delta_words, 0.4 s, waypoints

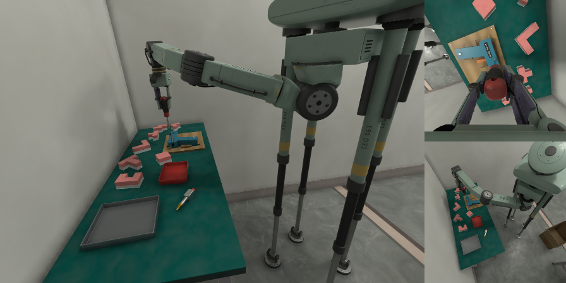R -247 202 937, 0 100 0, -98 0 20, 31. Base. Camera 414, -3 41 91, 100 7 0

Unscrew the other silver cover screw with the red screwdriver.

R up 7 away 1 cw 36 close 9 B500500500
